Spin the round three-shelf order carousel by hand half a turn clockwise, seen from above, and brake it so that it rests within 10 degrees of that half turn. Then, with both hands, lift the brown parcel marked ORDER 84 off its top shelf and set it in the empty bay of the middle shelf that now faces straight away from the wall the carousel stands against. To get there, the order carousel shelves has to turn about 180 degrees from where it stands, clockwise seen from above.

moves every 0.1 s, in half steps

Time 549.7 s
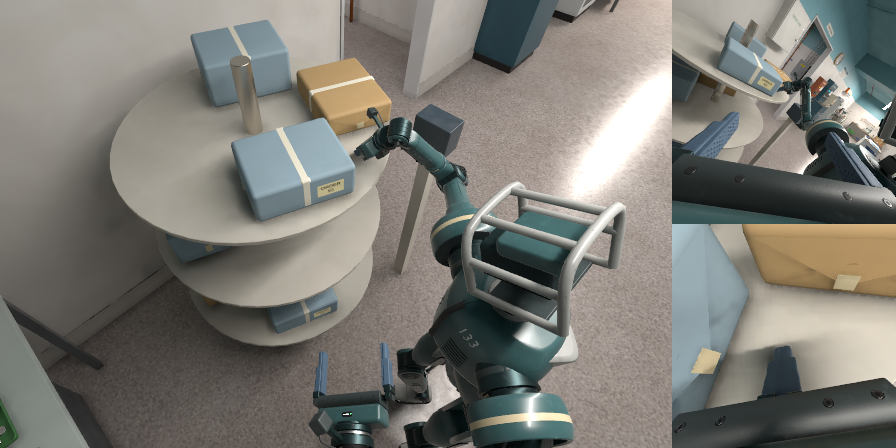C554 R516714480453577543568500574000e594727466 L508678311504507600591459499110e540733226

R458526394491494489500
R453528394490490487500
R447528397490490487500
R441528397490488487500
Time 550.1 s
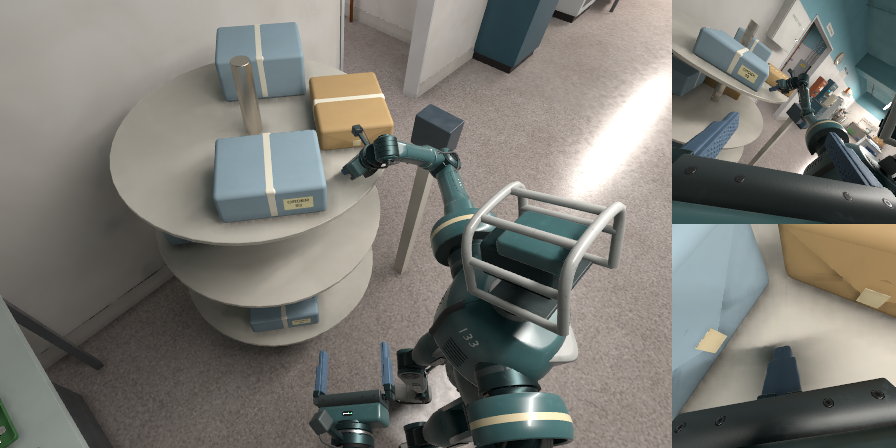C554 R505714460453579539564500577000e585715470 L508678311504507600591459499110e539733226

R437530401490488487500
R433530406491488486500
R429532413490490485500
R424532417490490485500e422396474
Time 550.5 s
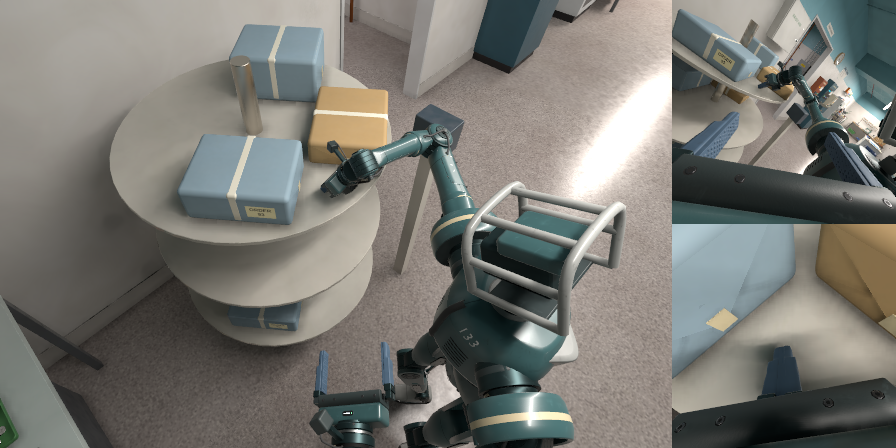C554 R489713442453581534559500581000e573691470 L508677311504507600591459499110e539733226

R420532421491492486500
R415534424491494486500
R409534430491498486500
R405534437491500486500
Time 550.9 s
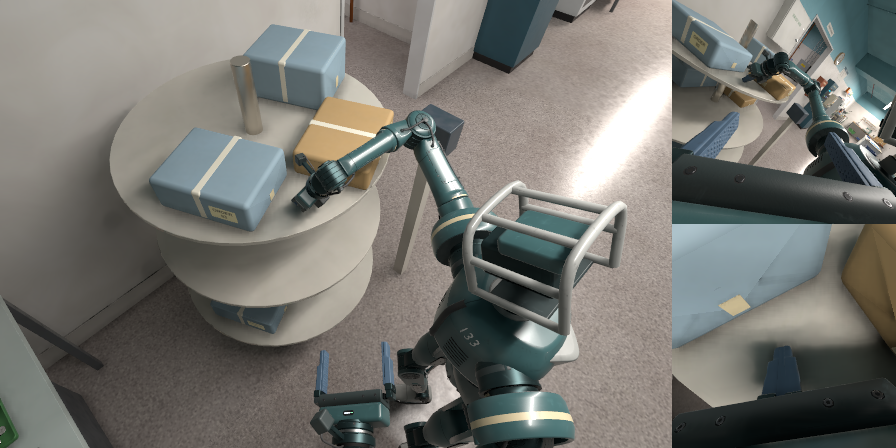C554 R470713429456584531558500582000e555672460 L509677311504507600591460499110e540733226

R402534443491502489500e406470433
R401534450491502489500e409486430
R408536454491504489500e415496430
R421536461493504490500
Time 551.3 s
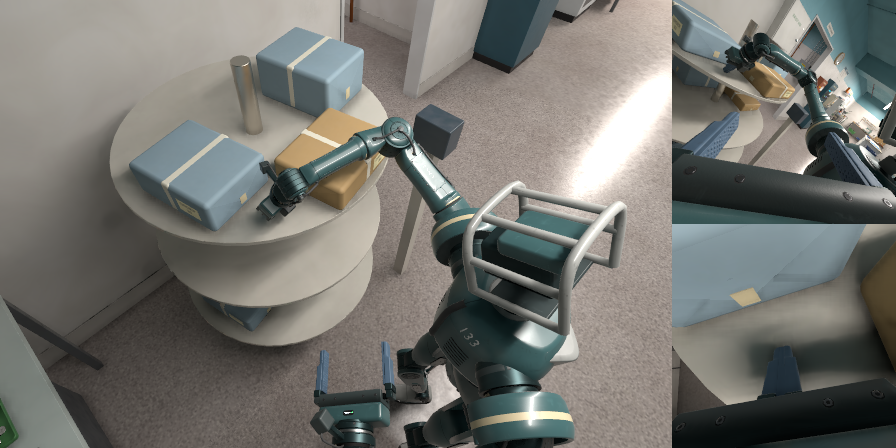C554 R449713422460586531561500579000e537666445 L509677311504507600591460499110e540733226

R443536466494502492500
R466536472494500492500
R487536479
R498536482
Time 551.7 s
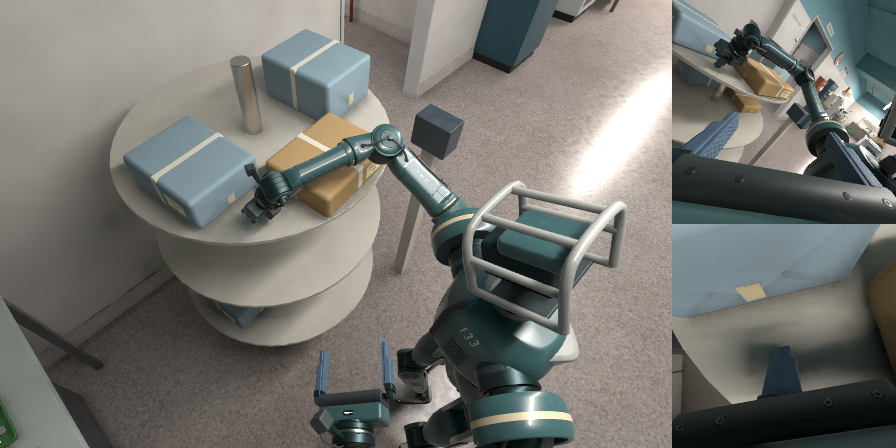C554 R443713420460586531563501578000e530666438 L509677311504507600591460499110e540733226

hold
hold
R500524483 L490502507500500500460
R500508486 L487504518500500500460
R496480496491496497500 L482506533499498499460
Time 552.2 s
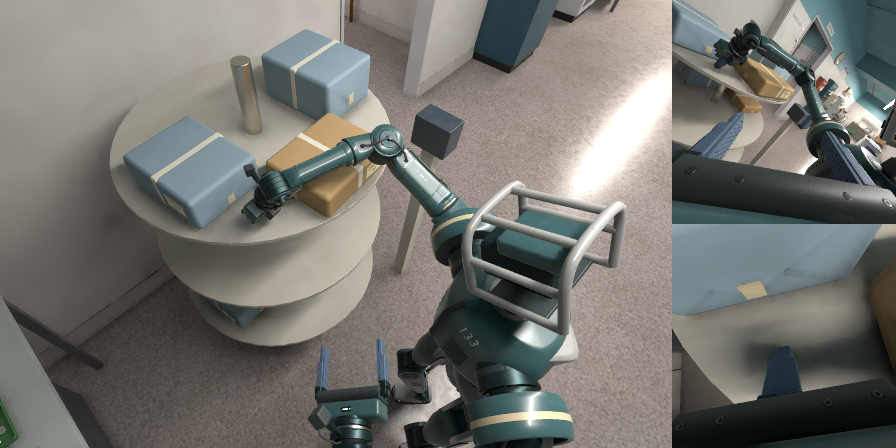C554 R443713419462587530562500578000e530666438 L508678314504507600591460499095e538733227

R492448509490494504500 L476506547497498500460
R492418528489490511500e524492521 L475504562497498503460
R490408541487488516500e530496529 L472506574497498503460
R493412550487488518500e534498534 L468508575499496501460
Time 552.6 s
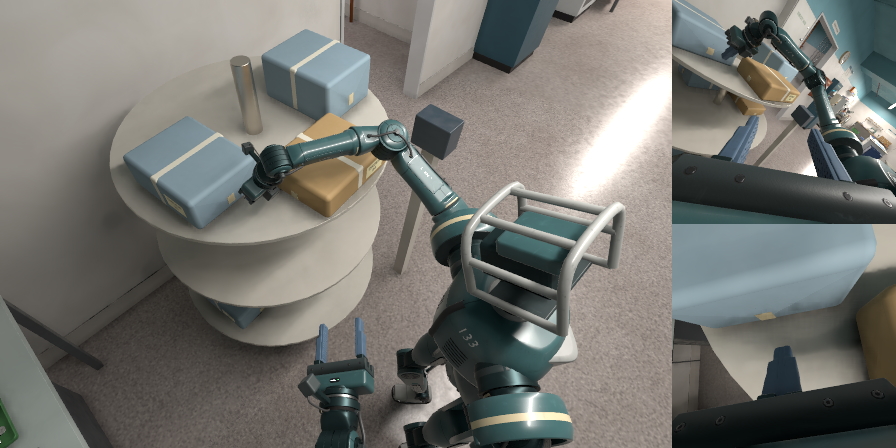C554 R441698424454586520556511582000e534664441 L502679326503509600592461501059e530731234

R502424555489488517500 L467508574497496500460
R520440565490492513500 L468508575497498500460
R536460572493494507500 L469508574499498501460
R552478579 L468508575497496503500
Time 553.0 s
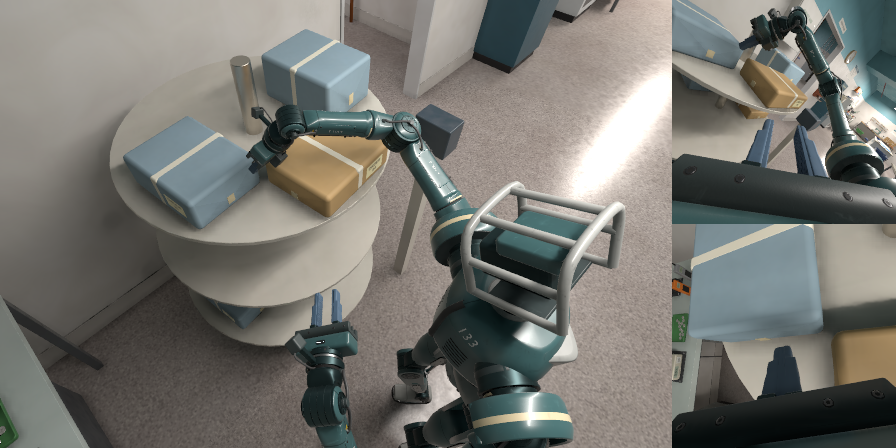C554 R445684438444583510548522585000e544665450 L495680343501511599592461503023e522728244

R564488583500500503500 L468508575
R570494583e560536550 L469508574497496500500
R570496583e554540545 L469508574496496501500
R570496586e553538538 L467508574
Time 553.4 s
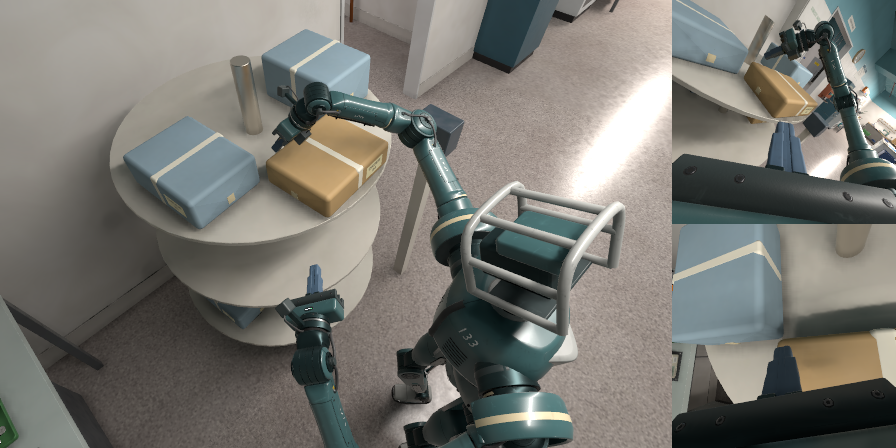C554 R460682456443582510548523585000e557672461 L488682359499514599592462506000e516724256

R570496586e553538532 L467508574499498501500
R569496584e545538525 L468508572499496501500
R570494586 L469506574497496503500
R570496586 L469506574496496501500
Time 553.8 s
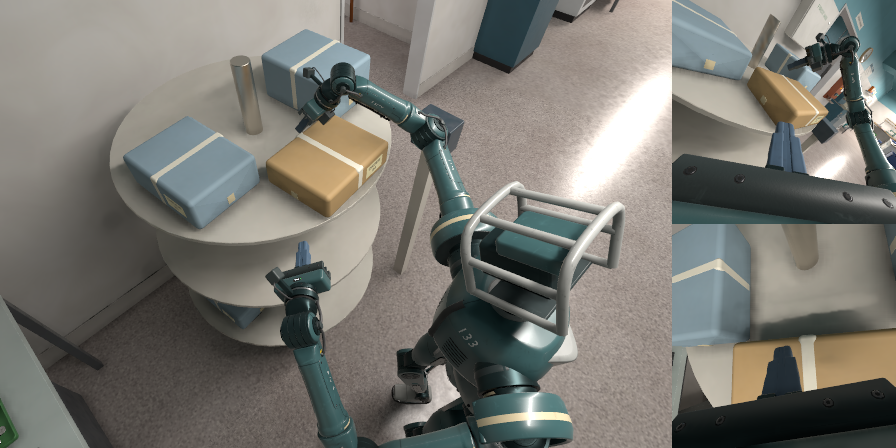C554 R475681475443582510548523585000e567681467 L482684376497515599593464508000e512721269

R571496584 L468508572
R570496586 L468508572499498501500
R570494586 L468508575499496501500
R569494584501502499500 L469508574496496501500
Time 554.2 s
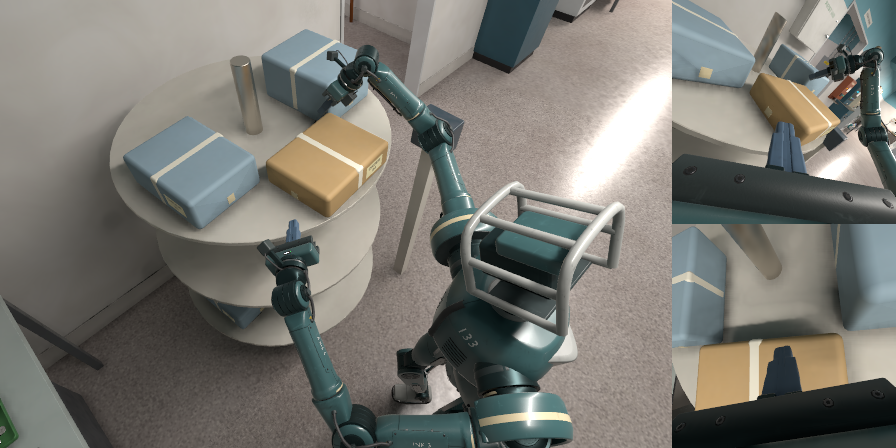C554 R491681493443582509547523585000e574687469 L475685392495517598593464511000e510715283

R568498582 L472510571496496501500
R561510569499498501500 L478514565494494503500
R554526553494496506500 L486524562493492504500
R544546529492494511500 L499536552489490506500
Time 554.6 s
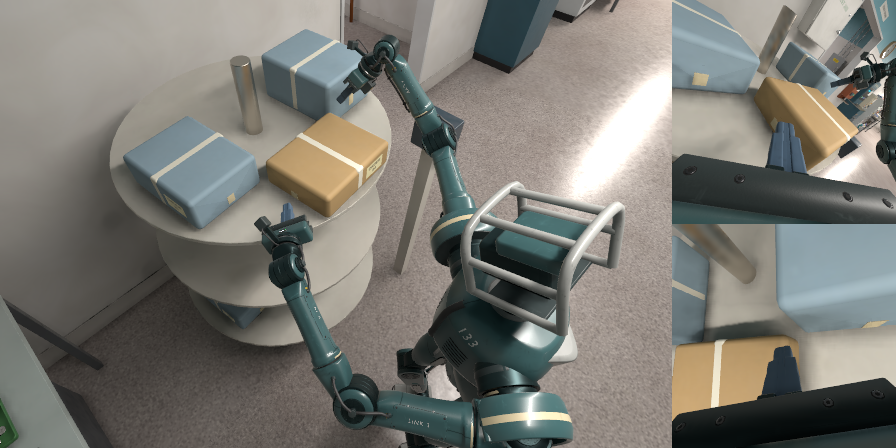C554 R505683508441581507545526585000e577692471 L470689407492522597593467515000e511710297

R534560511490490516500 L507542547487488507500
R525566497489488514500 L513542538487488507500
R517560491490490513500e518572496 L513538530489490506500
R511546491492492511500e520552494 L511528520490492504500e503500511
